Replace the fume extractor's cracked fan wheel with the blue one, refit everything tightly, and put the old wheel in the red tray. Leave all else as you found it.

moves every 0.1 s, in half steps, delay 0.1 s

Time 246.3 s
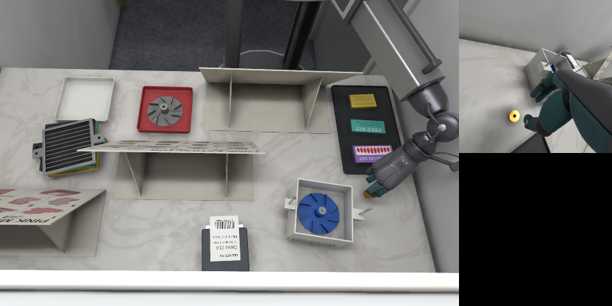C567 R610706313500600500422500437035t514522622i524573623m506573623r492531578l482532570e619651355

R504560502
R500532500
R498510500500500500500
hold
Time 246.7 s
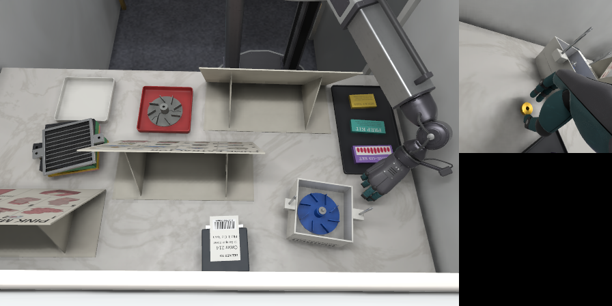C567 R612717313500600500423500436035t514522622i524573623m506573623r492531578l482532570e620662356

hold
R498512498
R496524498
R496526498
R496522500
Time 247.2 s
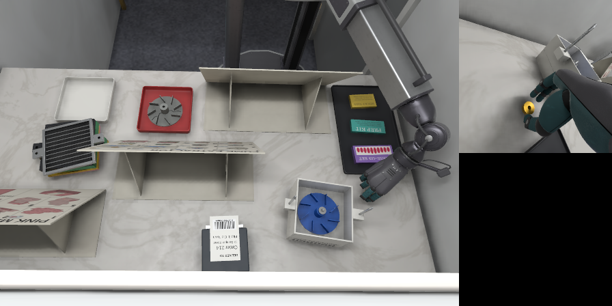C567 R612719313500600500423500436035t514522622i524573623m506573623r492531578l482532570e620664356

R498512500
hold
hold
hold
Rt501503500i500498500m500496500
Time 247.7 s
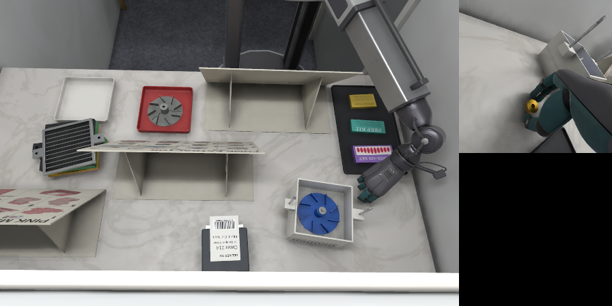C567 R612722313500600500423500436035t514522622i524573623m506573623r492531578l482532570e620666356

Rt501504500i500497500m500495500
Ri500497500m500495500
Rt500504500i500497500m500495500
Rt500503500i500497500m500495500
Rt500503500i500497500m500495500
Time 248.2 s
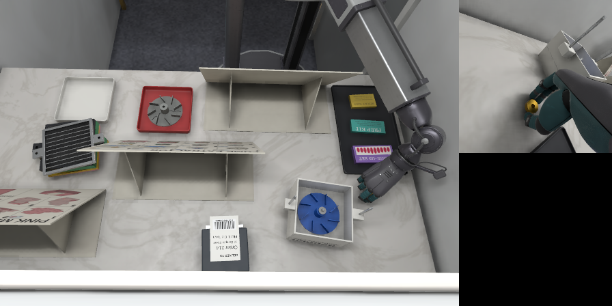C567 R612722313500600500423500436027t515526622i524570623m506567623r492531578l482532570e620666356

Rt500503500i500497500m500495500
Rt500499500i500496500m500500499
Rm500500499
Ri500496500
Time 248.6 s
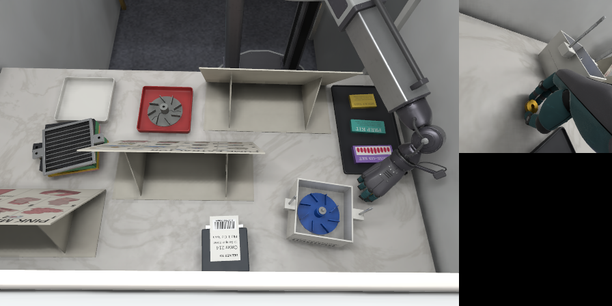C567 R612722313500600500423500436022t515528622i524566623m506564624r492531578l482532570e620666356

Ri500496500
Ri500496499
Rt500503500i500499500m500499500
Rt501509498i499498500m500497499r500499497l501500498
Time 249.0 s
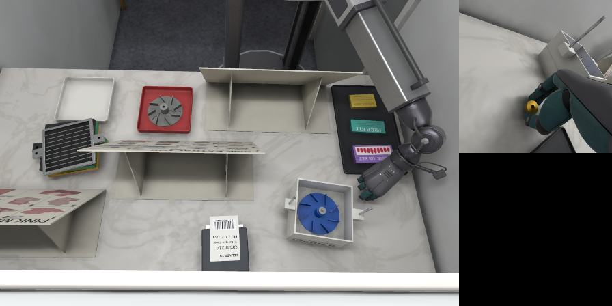C567 R612722313500600500423500436022t515526622i524562623m506565623r492531578l482532570e620666356

Ri499499500r500499496l501499496
Ri499497499m500496499
R498494498t500508498i499495499m500495499r500499496l501499496
R498482498t500509498i499494499r500499496l502500496
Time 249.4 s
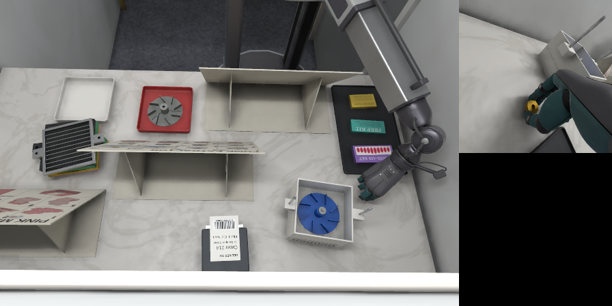C567 R612722313500600500423500436020t515529622i523563623m506564623r492530575l482531567e620666356

R498474500t500510497m500494498r500499496
R498470500t501511497i499494499r500499496l501500496
R498478500m499494498r500499496l500499496
R498490500t501512497r500499496
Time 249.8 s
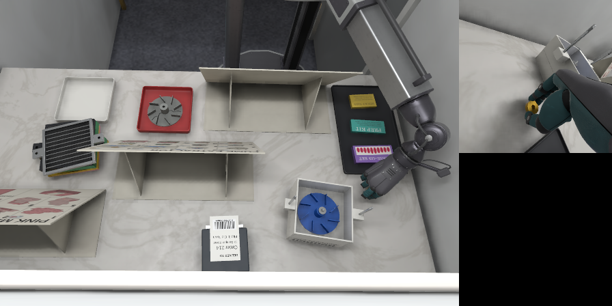C567 R612717313500600500423500436019t515529622i523562623m507563623r492529571l484531562e620662356

Rm499494498r500499496l500500497
R498498498t501513496r500500496
Ri500494499m500493497
Rr500500497l501500499
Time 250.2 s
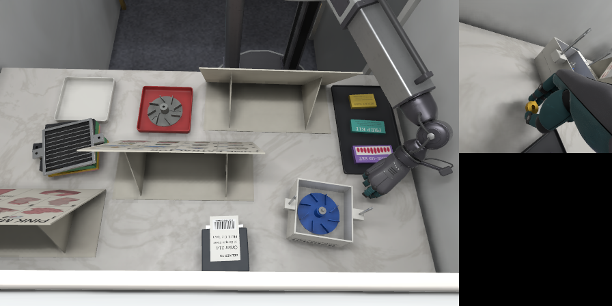C567 R612716313500600500423500436019t515529622i523562623m506563623r492528567l483531558e620661356

R498494500t501513496r500500497
R496466502500496498500t501514496
R490436506500492498500
R480420515500482500500
